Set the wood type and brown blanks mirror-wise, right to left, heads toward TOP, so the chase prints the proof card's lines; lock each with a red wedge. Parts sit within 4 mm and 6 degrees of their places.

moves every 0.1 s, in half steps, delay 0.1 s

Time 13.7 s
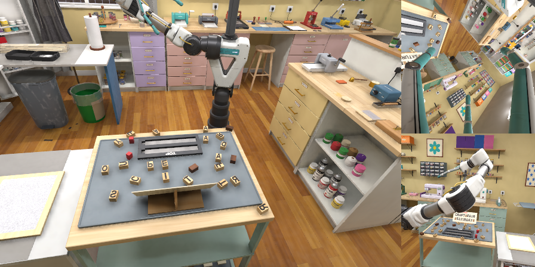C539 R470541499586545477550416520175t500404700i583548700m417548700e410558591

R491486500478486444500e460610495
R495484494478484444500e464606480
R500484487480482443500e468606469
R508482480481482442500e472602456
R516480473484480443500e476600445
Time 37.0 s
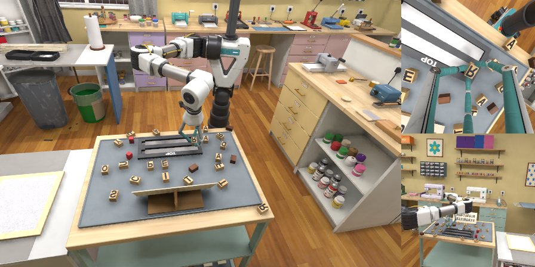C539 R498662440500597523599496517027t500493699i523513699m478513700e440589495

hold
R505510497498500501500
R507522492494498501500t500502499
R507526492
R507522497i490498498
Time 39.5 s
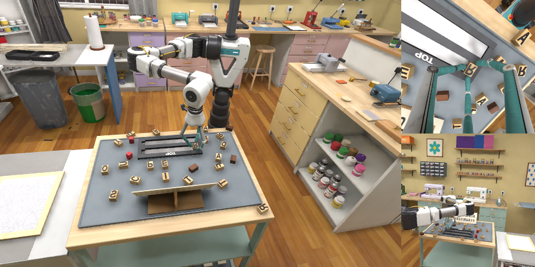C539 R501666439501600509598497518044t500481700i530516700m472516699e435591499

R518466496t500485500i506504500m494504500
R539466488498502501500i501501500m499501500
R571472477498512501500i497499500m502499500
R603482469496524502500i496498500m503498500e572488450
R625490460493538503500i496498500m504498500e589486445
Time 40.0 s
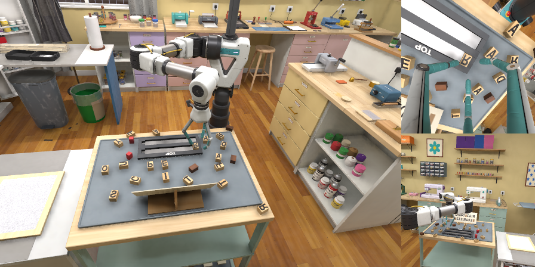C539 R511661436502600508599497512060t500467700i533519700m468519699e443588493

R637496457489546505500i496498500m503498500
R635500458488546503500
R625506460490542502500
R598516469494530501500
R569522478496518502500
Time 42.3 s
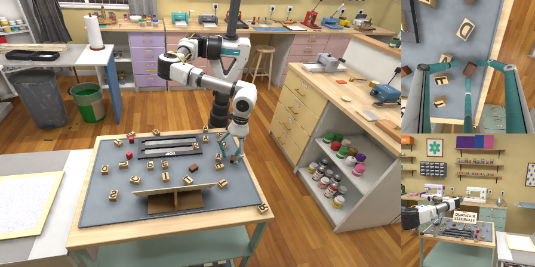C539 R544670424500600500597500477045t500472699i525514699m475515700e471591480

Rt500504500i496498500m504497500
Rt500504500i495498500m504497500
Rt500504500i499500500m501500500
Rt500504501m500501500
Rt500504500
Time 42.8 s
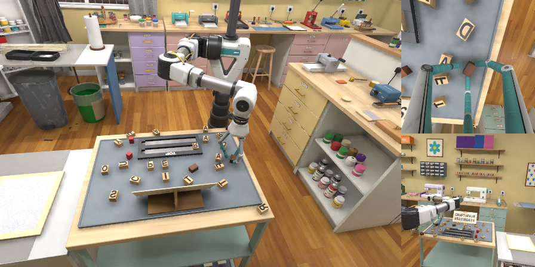C539 R544670424500600500597500477038t500477699i524513700m477513700e471591480

Rt500505500
Rt500506500
Rt500505500
Rt500505500
Rt500506500
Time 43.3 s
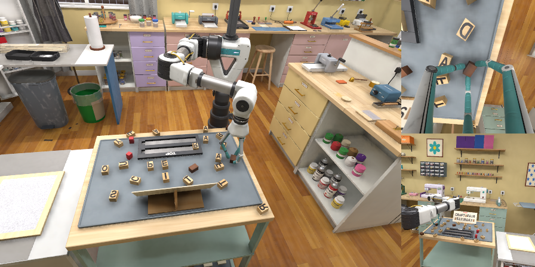C539 R544670424500600500597500477033t500485700i524513700m476513700e471591480

Rt500505500
Rt500505500
Rt500503498i494497498m506496498
Rt500504498i491495498m509495498
hold
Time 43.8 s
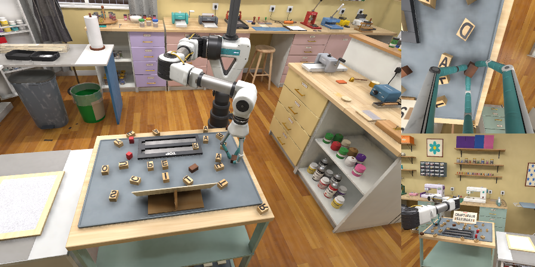C539 R544670424500600500597500477028t500491699i523512699m477512699e471591480

Rt500504499
Rm508497498
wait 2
R497476504
R489454510500498500500
R461434525501492497500
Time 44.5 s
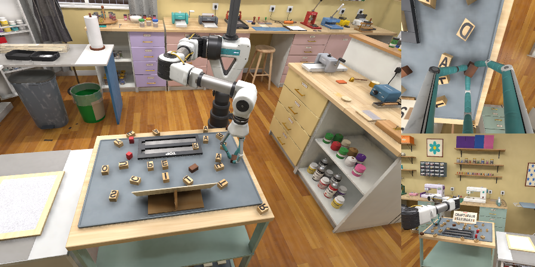C539 R544668424500600500597500477027t500492699i523512700m478512700e470590480

R431434546504484498500
R399452563507474497500e394478546
R382476574509466496500e384494555
R372492581514462496500e381502566
R371498583514462496500e389512568
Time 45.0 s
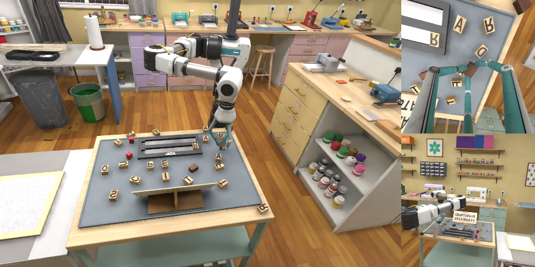C539 R525658436502600504600498494027t500492699i523512700m478512700e447586490

R379500580513466498500e397508573
R388504573511472499500
R412510557507480501500
R438518543504488500500t500503499i491496498m509498498
R469516524
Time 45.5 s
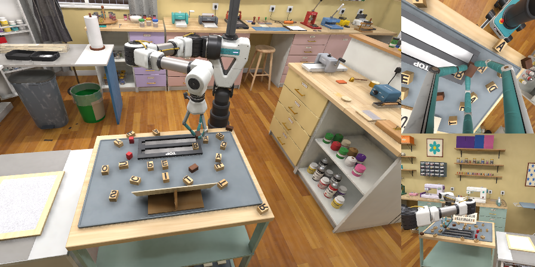C539 R500660452502599511599496516027t500492699i523512700m478512700e429589505

R489508510503498501500
R499500503
hold
hold
hold
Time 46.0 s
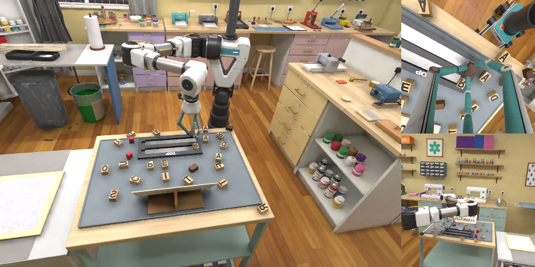C539 R497661454502599513598496517027t500492699i523512700m478512700e427589506

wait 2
R501512502499506498500
R499524503498508496500
R501530502499508498500i490497498m508496498
R504524503497504499500
R509514500
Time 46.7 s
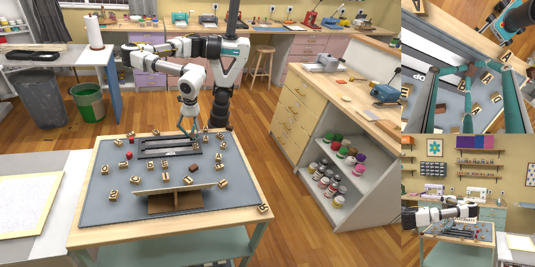C539 R497666453504599512599495513027t500492699i523512700m478512700e426592507

R509508500
R508506503491500500500
R508508507483500497500
R505508511480500496500
R505508511483500497500t500502499i491498497m507498498
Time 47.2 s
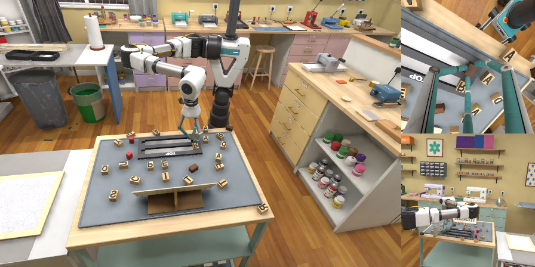C539 R498668454505600504599494514027t500492699i523512700m478512700e424594509

hold
R504502505496500500500i491497497m508498498
R504502503i491497498
hold
hold
Rt500501500i495499499m504499499
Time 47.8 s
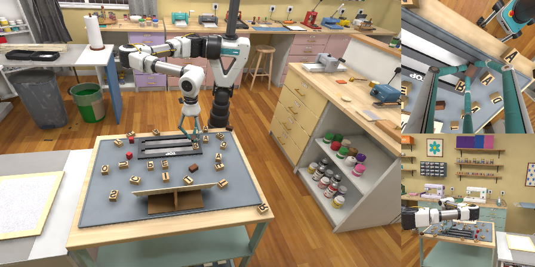C539 R498669454506600499599494514027t500491699i522511699m478511699e422594511

R502500504t500501500i500500501m500499500
R502498504t500499500i501501500m499501500
Rt500498500i502501500m499501500
R504494503t500497500i502501500m499501500
R503488501t500497500i503502500m498502500
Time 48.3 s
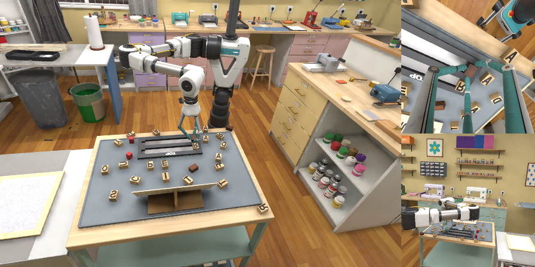C539 R498669454506600500599494514031t500489699i524512699m476512699e422594511

R503478501t500487500i508505500m493505500e497486504
R498470501t500479500i512508500m489508500
R485464501t500480501i510507501m490507500
R465464497500498500500t500488500i505504500m495504500
R429470490500490500500i500501500m500501500
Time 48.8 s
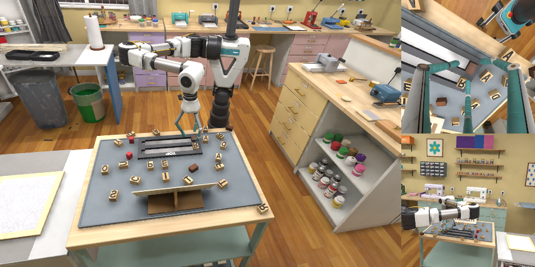C539 R496663454506600500599494514066t500465700i536521699m464520699e421591513

R396478485501480502500i498499500m503499500
R370488482501468502500i497498500m504498500e459504559
R358494481500458504500i496498500m503498500e462502560
R354498481500450504500e467504556
R354498481498446505500e471506551
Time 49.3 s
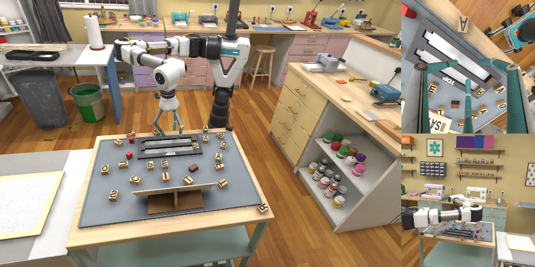C539 R468660449505600501592495538061t500464699i532519699m468519700e413591525

R354498481498444505500e479508539
R354496481498444505500e481506535
R354496481498444505500e485508529
R354498481497446504500e490506520
R358500481497454504500e493506514
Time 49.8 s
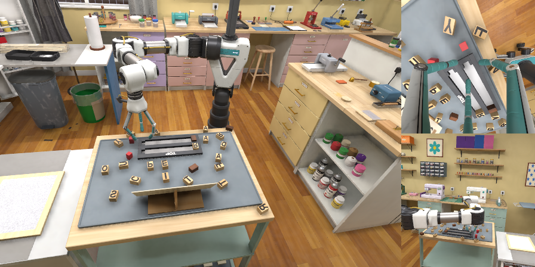C539 R434661444502600501568498573060t500464699i532519699m468519700e409592532

R371504484497462504500e497502508
R397514489497474504500e498508505
R429522491497484504500
R463518496
hold
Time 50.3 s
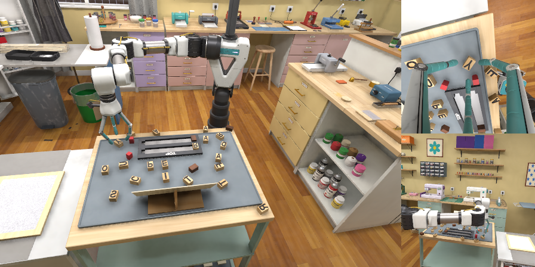C539 R412664441501600500553499585060t500464699i532519699m468519700e408594533

hold
hold
hold
hold
R504516503500506500500t500504500i496498500m504497500
R504532503500512500500
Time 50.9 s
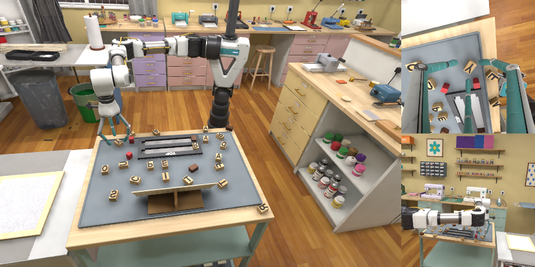C539 R412665441500600500554500584059t500465699i531518699m469518700e408594534

R504536503t500504500i496498500m504497500
R503522501t500504500i496497500m505498500
Rt500504500i496497500m505498500
Rt500504500i496497500m505498500
Rt500504500i496498500m504497500
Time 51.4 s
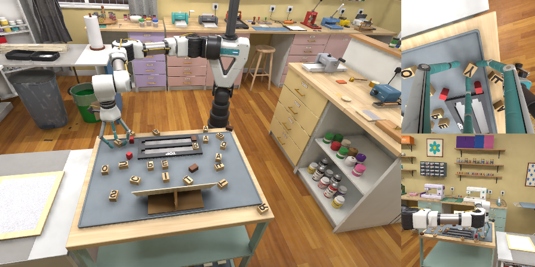C539 R412670441500600500557500582043t500472699i525514699m476514700e408596533

Rt500504500i496498500m504497500
Rt500504501i500501500m500499500
Rt500504501m500501500
Rt500504500i500501500
Rt500506500
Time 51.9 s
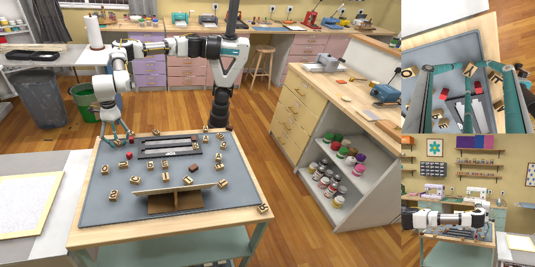C539 R412670441500600500557500582039t500478700i524514700m477513700e408596534

Rt500506500
Rt500505500
Rt500506500
Rt500506500
Rt500505500
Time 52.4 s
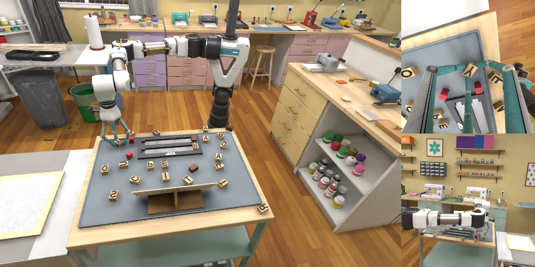C539 R412670441500600500557500582032t500488700i524514700m477513700e408596534

Rt500506500
Rt500503499i495497499m505497499
Rt500504498i492495498m509495498
hold
Rt500505498i492496498m509496498
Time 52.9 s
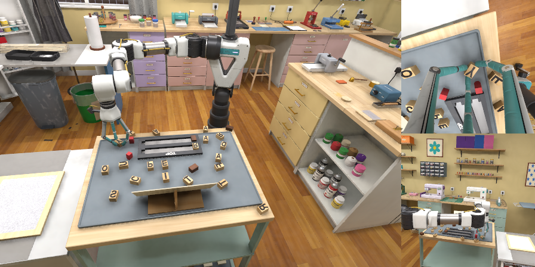C539 R412670441500600500557500582027t500492699i523513699m478512700e408596534

Rm508496498
R504494503
R506476504
R516454506500502500500
R545436507501508502500
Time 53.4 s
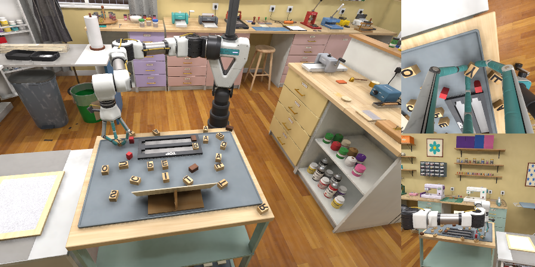C539 R413667441500600500558500582027t500492699i523513699m478512700e408595534

R578436511504518503500
R613452515504528503500e508482480
R636472520506538504500e512486474
R645488522508546503500e517490465
R648494523508550503500e523490456
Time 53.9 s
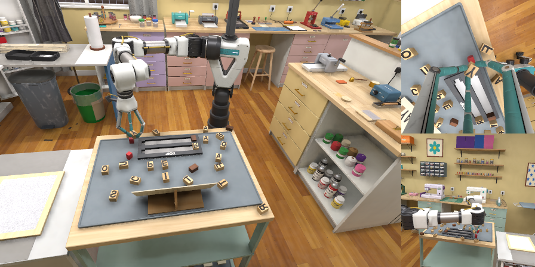C539 R436658444498600503574500567026t500492699i523513699m478512700e410591530

R649498520509552500500
R647498521509552500500
R647500521509550500500
R647498521509548500500e539490442
R640500520506542499500
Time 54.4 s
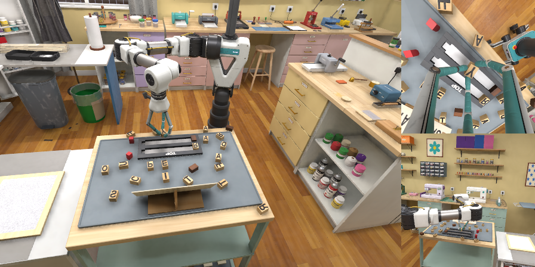C539 R469659449499599510594498534026t500493699i523513699m478512700e418590518

R629502520505534497500
R603512515504522498500
R574520511504512498500
R541516507501506497500
hold
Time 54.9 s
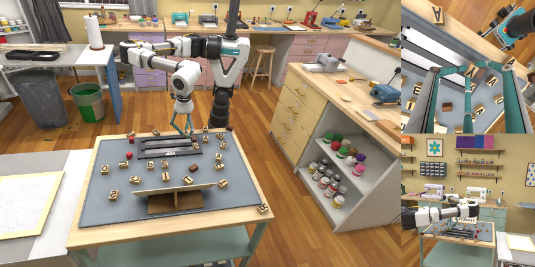C539 R490662453501599513598497517026t500493699i523513699m478512700e425590509

hold
Rt500503500i491496498
hold
hold
hold
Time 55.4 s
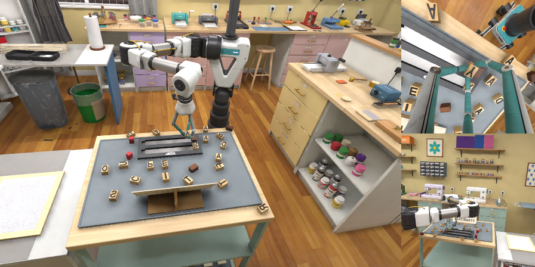C539 R490662453502599513598496517027t500492700i523512699m478511700e424590509

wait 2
R503512501499498503500
R504524498500496504500
R506528499
R506522499
R506514499
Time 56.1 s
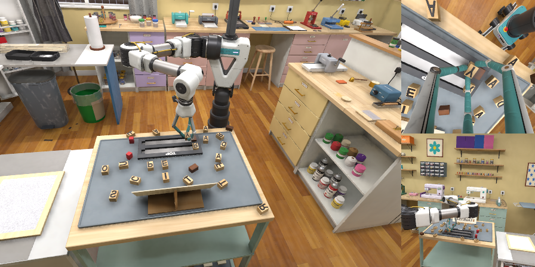C539 R491666452500599513598497519027t500492700i523512699m478511700e425592508

R506508499498500501500
R508506503490500498500e490500511
R509508509483500497500
R506506513480500496500
R505508511483500497500
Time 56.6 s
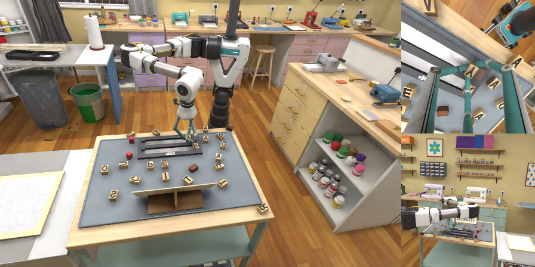C539 R492668452501600506598498519026t500492700i523512699m478511700e423592511

R503506507
hold
Rt500504498i492496498m509499498
hold
hold
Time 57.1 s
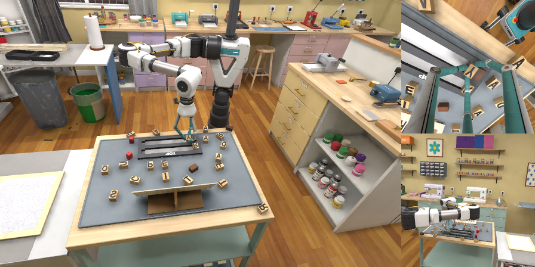C539 R492669453503600500598497519026t500492699i523512699m478510699e421593513

R504502503t500503499i494497499m507500499
Rt500501500i498499500m502500500
R504500503t500499500i501500500m499500500
R502498504t500499500i501501500m499501500
R502494504t500498500i502502500m498501500
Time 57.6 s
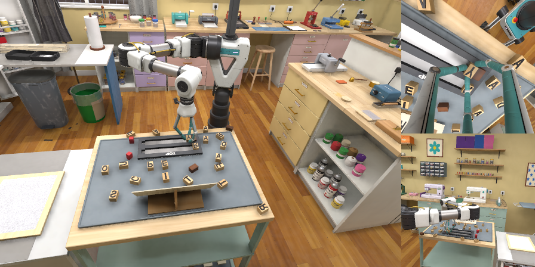C539 R492669453503600501598497519028t500490700i524512699m477510699e421593512

R501490502t500498500i502502500m498502500
R503480501t500493500i505503500m496504500
R505472502t500482500i509506500m492507500
R517464503t500477500i513508500m488509500
R531462505500504500500t500482500i510506500
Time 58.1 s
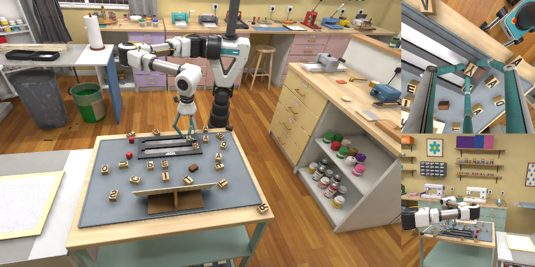C539 R492666453502600501598498519049t500477700i531517699m470516699e422591512

R539470503498528501500i504503500m496503500
R538482506500556500500i499500500m501500500
R534490506501582502500i497499500m503499500e510488489
R528494507501596502500i496498500m504498500e509486491
R527496505501602502500i496498500
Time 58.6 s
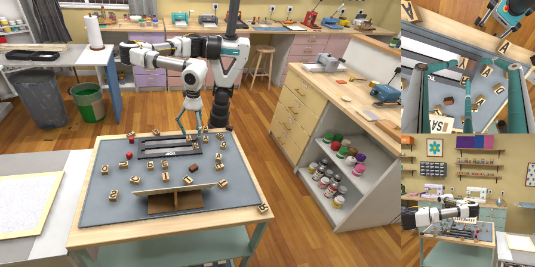C539 R500661454502600500599498483066t500464700i536521699m465520699e425588508

R524496504500606500500i496498500
R521498503500606500500i497498500m501499500
R520498504500606500500e509494491
R522498505500604500500e509490491
R521496503500606500500
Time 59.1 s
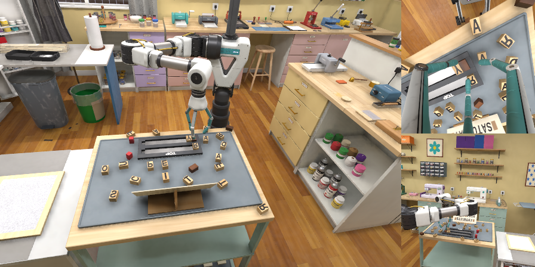C539 R504661454501600499556499417061t500464700i532518699m468518699e428587506

R520496504500606500500
R519498502500606500500
R520500504500604500500e513496490
R520500504500606500500e513494490
R520498504500606500500e508488494
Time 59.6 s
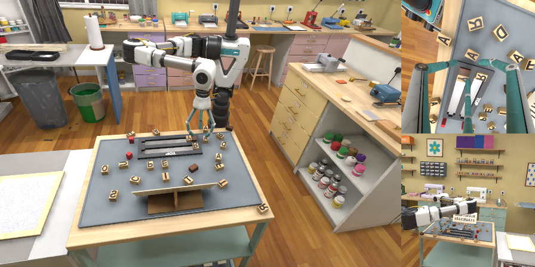C539 R508661455500600499479499402060t500464700i531518699m468518699e431585503

R521500503500606500500
R523500502500604500500
R524502504500604500500
R524502504499600498500
R525504506499590498500e508494494
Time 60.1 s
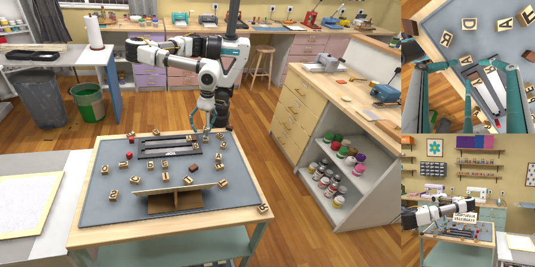C539 R512661455499600500415499448060t500464700i531518699m468518699e434584500

R527512505499566498500
R525518506500542500500
R518516505
R510508502
hold
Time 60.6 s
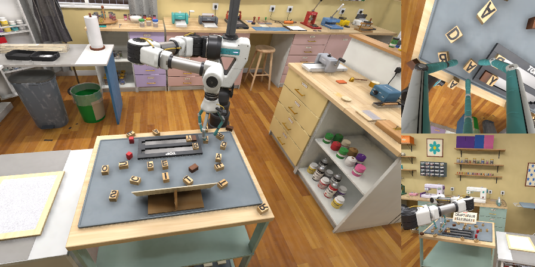C539 R517665456500600500401500485060t500464700i531518699m468518699e437584498

hold
R504516500500502500500t500503500i498499500m502499500
R505532497500504500500t500505500i496498500m504498500
R505534497t500505500i496498500m504498500
R504522498t500505500i496498500m504498500
